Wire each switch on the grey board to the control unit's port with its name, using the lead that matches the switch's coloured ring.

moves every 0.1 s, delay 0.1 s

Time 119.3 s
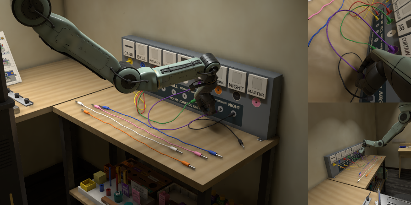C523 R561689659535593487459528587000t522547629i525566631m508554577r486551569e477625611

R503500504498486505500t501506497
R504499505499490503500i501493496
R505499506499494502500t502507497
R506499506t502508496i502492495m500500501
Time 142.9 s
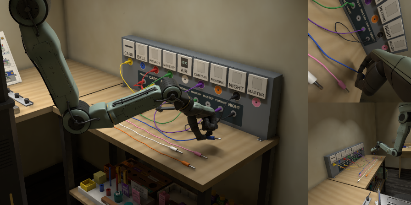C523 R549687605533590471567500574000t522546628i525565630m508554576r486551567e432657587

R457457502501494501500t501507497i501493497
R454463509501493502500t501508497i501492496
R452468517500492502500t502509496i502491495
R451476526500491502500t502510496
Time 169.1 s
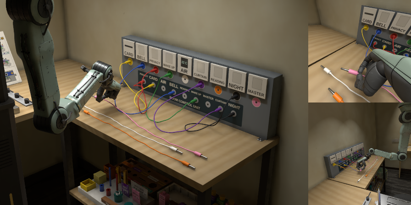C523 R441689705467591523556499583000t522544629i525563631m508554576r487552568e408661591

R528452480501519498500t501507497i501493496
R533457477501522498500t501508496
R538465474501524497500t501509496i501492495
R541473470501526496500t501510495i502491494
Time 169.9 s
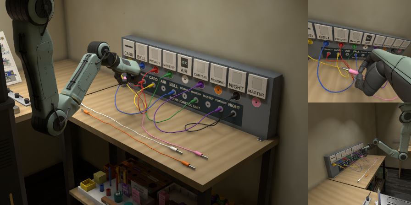C523 R478661681502591540598490519000t522545629i525563631m508554576r487552568e408661588

R547501466498529495500
R547501466498529495500
R547503467498530495500
R547504468498530496500
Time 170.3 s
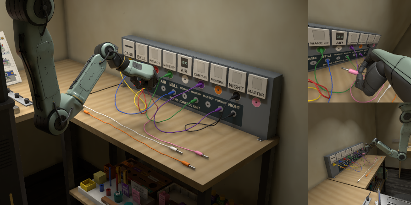C523 R497662667521591535597485482000t522545629i525563631m508554576r487552568e409661590

R545508471497530496500
R543514475496530496500
R537522482496529496500
R531528488496527497500
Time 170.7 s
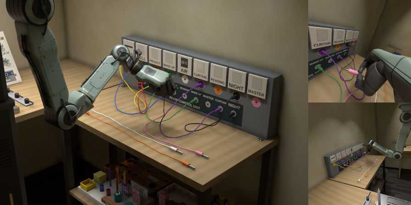C523 R517666655538591519579479442000t522545629i525563631m508554576r487552568e417659598

R526531496496523498500
R522531504497519498500
R520530508498516499500
R521525513498511499500
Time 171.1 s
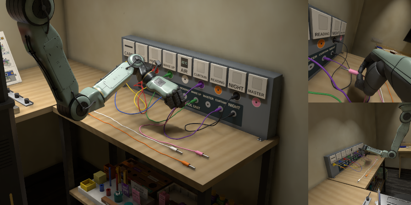C523 R529681654544590500553474420000t522545629i525563631m508554576r487552568e429654612

R524520519499507500500
R526514523500504500500
R526509524
R523506522500500500500
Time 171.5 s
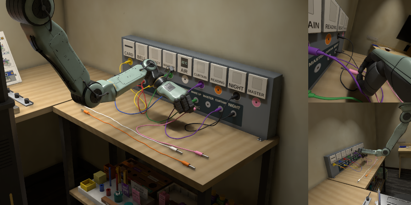C523 R539688661544590495547472416000t522545629i525563631m508554576r487552568e438648621

R519504519
R513502513
R507501507
Rt502509495i502491495
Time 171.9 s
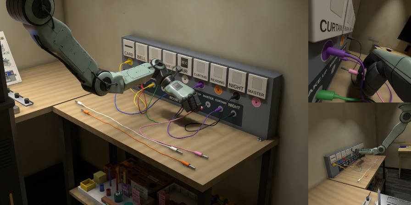C523 R546690669544590495547472416000t522545629i525563631m508554576r487552568e447639631

Rt501506497i501494497r500500499
Rt501505497i501495497
hold
R500500501
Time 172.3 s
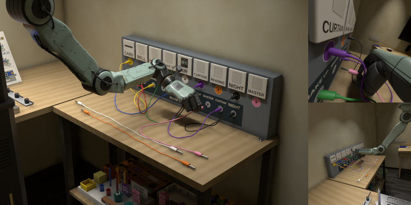C523 R546690669544590495547472416000t522544629i525563631m508554576r487552567e446639631

R503500503500495501500
R506500505500489501500
R506500506500490501500
R505500506500495500500
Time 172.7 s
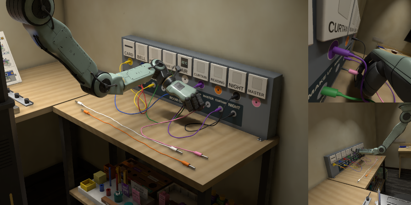C523 R548690671543590500557473422000t522544629i526563631m508554576r487552567e445641629

R506500506r500500501
R505500505
R504499504
hold
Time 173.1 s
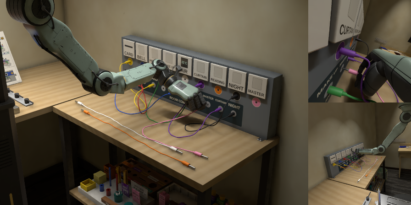C523 R550690673544590500558472423000t522544629i526563631m508554576r487552567e447640630

Rt501507497i501493496
Rt501508497
R500500500t501509496i501491495
R502500502501499500500t502514493i502487492m500500501r500499500
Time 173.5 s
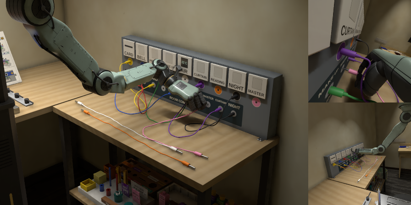C523 R550690673544590501558472423000t522545629i526563631m508554576r487552568e447639631

R505499505503497498500t502517491i503484490
R507499506504497497500
R508498507504497496500
R508498508503497497500m500500499
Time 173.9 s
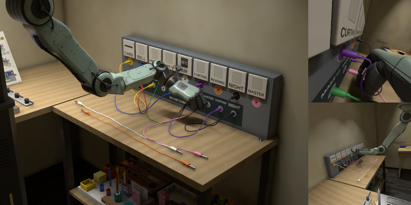C523 R553690675547588507560474424000t521545629i525563631m508554576r487551568e447640629

R507499507502498498500t503517490
R509498509
R510498511501498498500
R512498513502498498500
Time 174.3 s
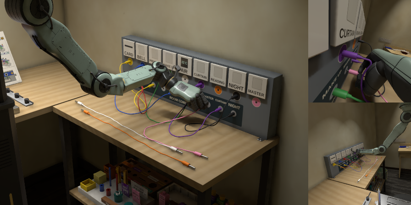C523 R553690675549587509561473425000t521545629i525563631m508554576r487551568e446641629

R514498515
R514498515502498499500
hold
hold
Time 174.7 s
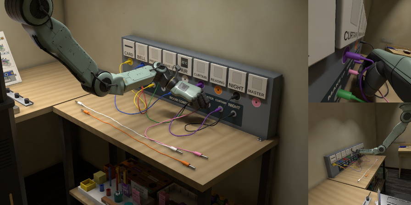C523 R555690677551585511561473426000t521545629i525563630m508554575r487551568e447640629

R508499509
hold
Rr500501500
R505499506t503513492i503488492m500500502r500500501
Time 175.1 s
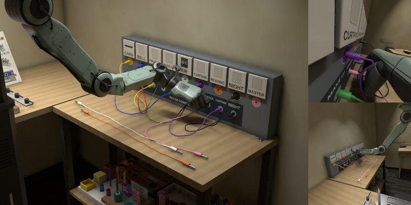C523 R555690677551585511561473426000t521545629i525563630m508554575r487551568e447640629

R500498502t502502496i500500497m500497505r500498506
R496496497t501492501i498512500m500499506r500497508
R492493493t501489502i498515500m500499511r500499507
R485487486t500488501r500499507
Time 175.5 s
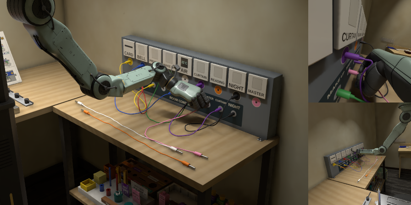C523 R553688676551585512562474426005t522539629i524573630m508552583r487549575e444643626

R480481480t500492499
R475483474t500498499i500501500m500501502
R470487469t500502500
R469488466499499501500
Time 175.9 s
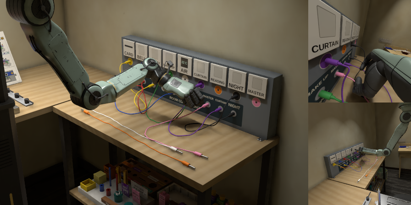C523 R543681666550586512562474426013t522533629i523579630m508552589r487548580e434651616

R476484466497493504500
R483481467496489506500
R489479469495486507500
R496478471493483509500
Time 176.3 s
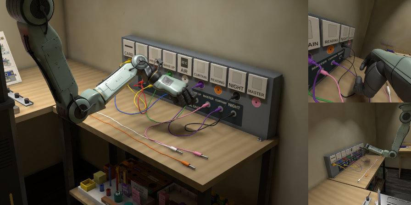C523 R534673651541590515574476438012t522534629i523579630m508553589r487548580e425657603

R501477474492481509500
R504479475491479509500
R505483474489478509500
R505487474488477508500
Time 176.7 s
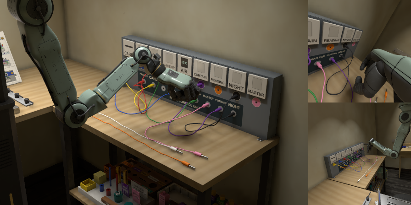C523 R534665641526596513591480463012t522534629i523579630m508553589r487548580e426658599

R505491473487476507500
R504495472486475506500
R504500472485475505500
R505506471485475503500
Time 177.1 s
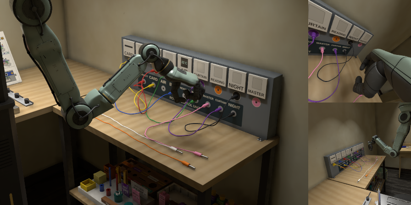C523 R536662627512599498599488507012t522534629i523579630m508553589r487548580e432657595

R505513471485474501500
R504522471484474500500
R503532472484474498500
R503539473485475496500
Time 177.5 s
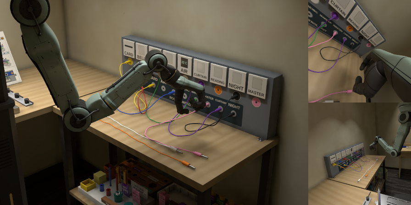C523 R538671613517597480588495548012t522534629i523579630m508553589r487548580e430658589

R502542474487477495500
R502540478489481495500
R501530484492486496500
R501519490495491497500
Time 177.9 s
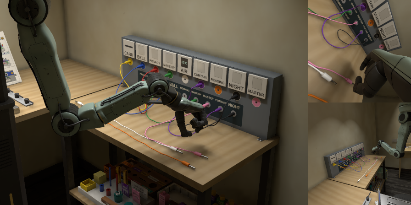C523 R539687603530591471570499571012t522534629i523579630m508553589r487548580e423659586

R500510495497495499500
hold
hold
R499505499500499500500
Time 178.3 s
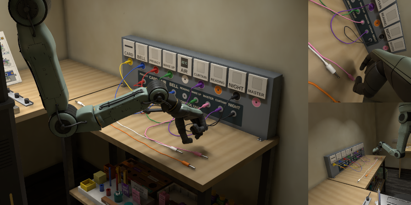C523 R540690602532590470567501575012t522534629i523579630m508553589r487548580e422660585

R498512498500498499500t500503500i500497500
R497518498500496499500t500503499i500497499m500500499r500500499
R496520498501495500500t501500500i500499500m500500501r500500499
R497518498t501500500m500500501
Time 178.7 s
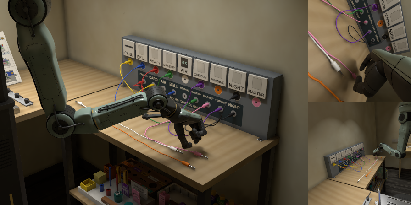C523 R539696602534590472563500578008t522537628i524576630m508553589r487548580e420660585

R499516499500498500500t501504498i501495498m500500499r500500499
R500513500t499500500i500499500m499500500r500500501
R500510500t499501500i500498500m500500499r500500501
R500507500t500506498i501495498m500500497r500500498
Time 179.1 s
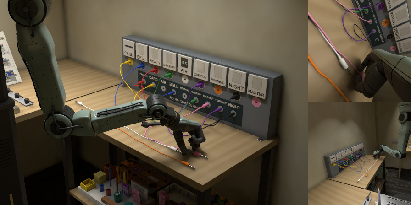C523 R538703601535590473561500579007t522538628i524575630m508552589r487548580e418660584

R500505500t500499500i500500501m500500501r499500500
Rt500498501m500500502r500500501
R500501500i499504502
hold
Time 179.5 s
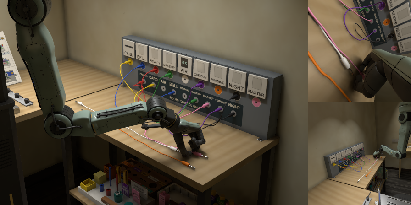C523 R538704601535590473561500579005t522538628i524573629m508552589r486548580e418660584

Ri499503502
Ri499503502
Ri499504502
Rt500502501i500501502
Rt500505500i500497501
R501502499i500496501
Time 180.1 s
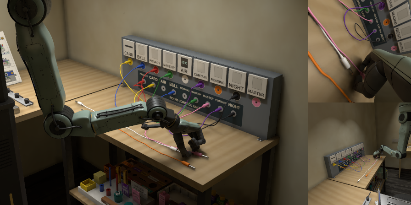C523 R538704601535590474561499579006t522538629i524574630m508552590r487548580e418660584

Rt500504500i500496501
Rt500503500i500496501
R500502499i500496501
Rt500503500i501495500
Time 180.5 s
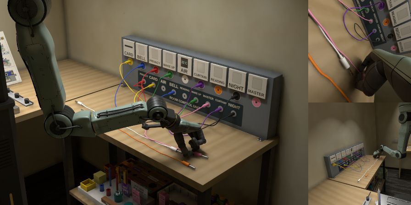C523 R539704601535590474561499579000t522543629i524570630m508552590r487548580e418660584

Rt500503500i501495500
Rt500504500i500495500
R499503499t500501498i500499499r500500499
Rt501507496i501494497m500500497r500500497
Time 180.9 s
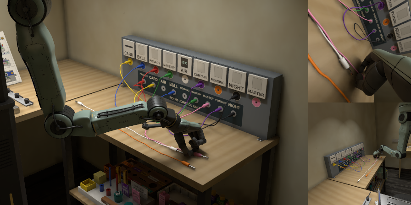C523 R539704601535590474561499579000t522545630i525566631m508552590r487548580e419660584

R500500499t502511494i502490495m500499496r500500496
R499496499m500500496r500500496
R500491499t501508496i501492496m500500496r500500496
R500487500t501505498i501495497m500500496r500500497
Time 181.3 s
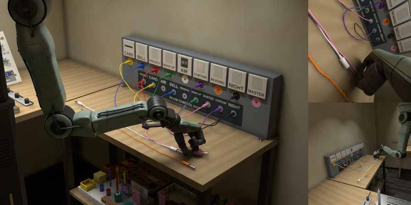C523 R539703601535590473561500579000t522547628i525565631m508552585r487548575e419660584

R500484500t501504499i501496498m500500496r500500497
R500484500m500500496r500501497
R500490500t501504498m500500496r500501497
Rm500500496r500501497
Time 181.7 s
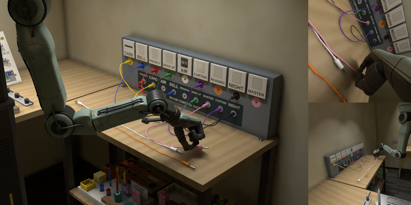C523 R539697601535590473561500579000t522547629i525565631m508552581r487549572e419660584

hold
Rm500501498r500501498
R501498501
R505487503499497501500
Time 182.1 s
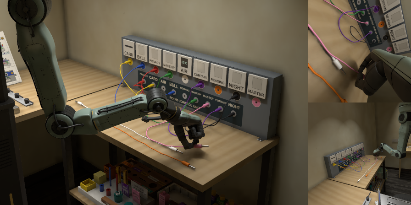C523 R539696601535590473561500579000t522547628i525565631m508553576r487550568e420660585

R511473505497493503500m500501499r500501499
R517459507495489504500t501505498i501495497
R522450510493486505500t501506497i501494496
R525448511492483505500t501507497i501493496
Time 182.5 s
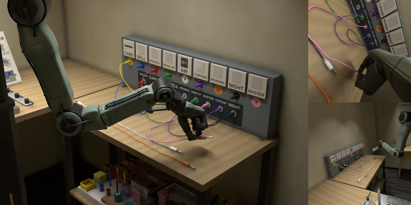C523 R543685603535590473553505585000t522547628i525565631m508554575r487551567e430658585

R526452512492482505500t501508496i501492495
R530462514490480505500t502509496i502491495
R534472516488477505500m500500501
R536484517487475504500t502509495
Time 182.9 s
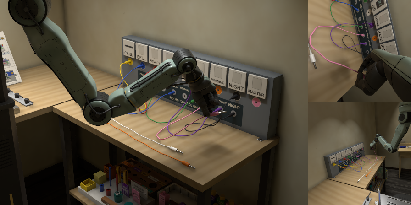C523 R557664609537588470522523595000t522547628i525565631m508554575r487551567e462643590

R537495517486475502500t501508496
R537502518486475500500t500505498i500494497m500500501r500500501
R536505517487475499500t500503499i500496498m500499503r500499503
R533508517488477498500m500499504r500499504
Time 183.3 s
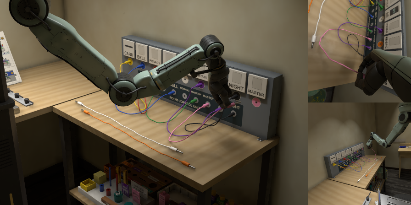C523 R572661615545583467490541591000t522547628i525565631m508554576r487551567e475632595

R532510517490480497500m500499504r500499504
R528511517492484497500
R522510515495490497500m500500503r500499502
R515508512
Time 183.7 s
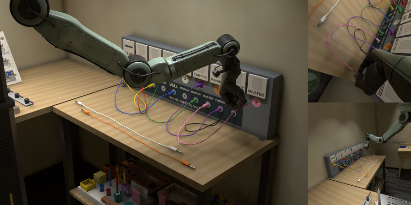C523 R587666624557577470463556574000t522547629i525565631m508553581r487550572e488615603

R508505507500499499500
R504502503
R501501501r500500501
Rm500500499r500501500
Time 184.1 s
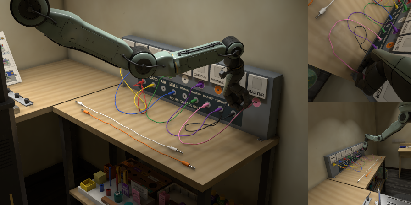C523 R591667627558576471462557573000t522547629i525565631m508553583r487549573e489612604

Rm500500498r500501499
Rm500500497r500501498
R502501501500499501500r500500498
R505503504500497503500
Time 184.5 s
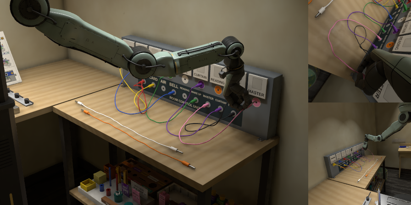C523 R591668627558576471463557573000t522547629i525565631m508553581r487550572e489612604

R505504506499496505500
R504502506
R504500505
R504500505
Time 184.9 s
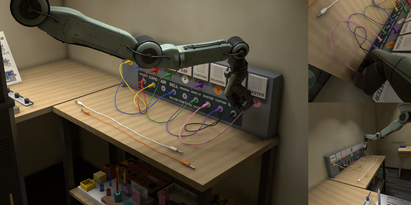C523 R593669629556578472457556571000t522547629i525565631m508553580r487550571e495601606

R504499504
hold
R501500501
hold
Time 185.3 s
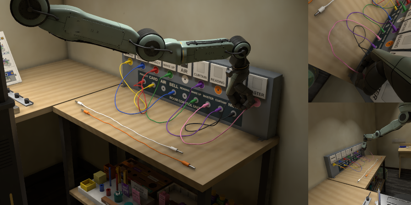C523 R594669630556578472457556571000t522547629i525565631m508553580r487550571e496597607

hold
hold
hold
R501498500503499497500
R501497501506498494500
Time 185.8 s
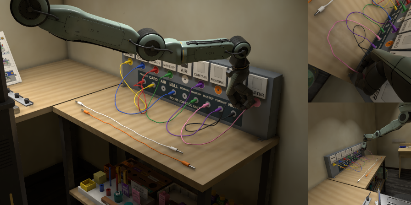C523 R594669631556578472457556571000t522547629i525565631m508553580r487550571e496597607

R501497501508498492500m500500501r500500501
R503498503510497490500m500500502
R504499504511497488500
R505500505511497487500r500500501
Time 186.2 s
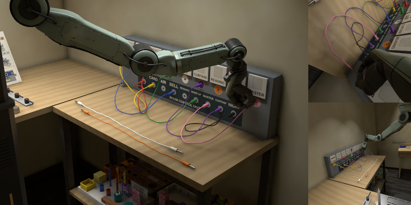C523 R595668632565574483460552576000t521547628i525566632m508553581r487550572e490612603

R505500505509497487500m500500501
R505500505507497489500r500499501
R506499506506498492500
R507499507505498493500m500500501r500500501
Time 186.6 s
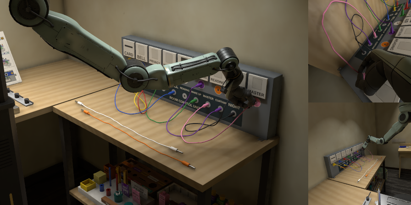C523 R597668633577563496466547581000t521547628i525566632m508553582r487550573e482623598

R507499508505498493500r500500501
R507499508505499493500m500500501
R507498508504499493500m500500501r500500502
hold
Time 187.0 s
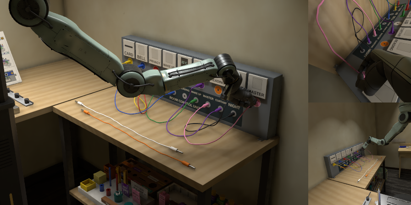C523 R599668635583555502468544584000t520546628i525566632m508553583r487549573e479627597

R507497507501500498500
Rm500500501
hold
R505497505
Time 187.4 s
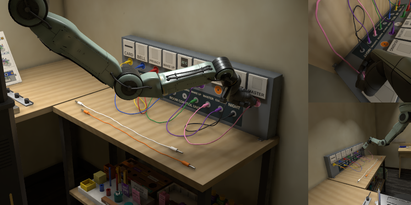C523 R599668635585553504469544584000t520546627i526565631m508553584r487549575e478629596

R501496502t502499501i499501499m500500502r500500502
R497495498t502493501i498509499m500500504r500499504
R492492494t502489502i498512499m500500504r500499504
R485487491500501501500t501490501i498511499
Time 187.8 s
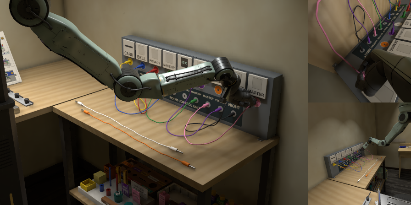C523 R599667635585552504469544584000t521544628i525569631m508553587r487549577e477630596

R474485492500504504500t500495500i499505500
R464485498500508506500
R452491509500511509500
R444496518501514512500
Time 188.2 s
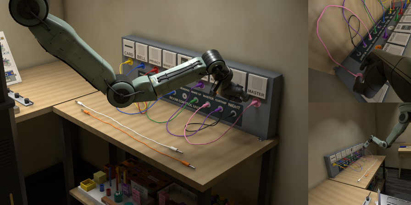C523 R585660633582557498473542587012t522535629i523579630m508553589r487548580e467639596

R441499523501515513500
R442500524502515513500
R443500523502515513500
R443500523503515514500
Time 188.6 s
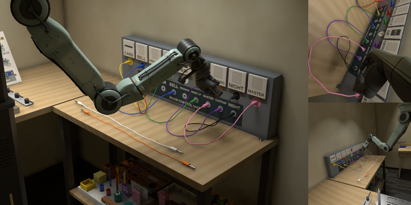C523 R559660642568571484486535593012t522535629i523579630m508553589r487548580e454646601

R443501523504516514500
R442501523504516513500
R442501523505515513500
R443501522505515512500
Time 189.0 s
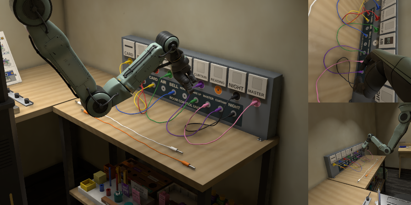C523 R533660651549583475502528596012t522535629i523579630m508553589r487548580e444651605

R443501522506515512500
R443501522506515512500
R443501522507515512500
R443501521508515512500
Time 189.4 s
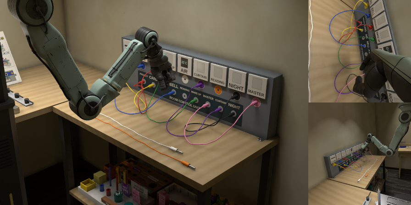C523 R510661659531591474517521596012t522535629i523579630m508553589r487548580e437653606

R443501521508515511500
R443501521508515510500
R443501520509515510500
R443502520509515510500
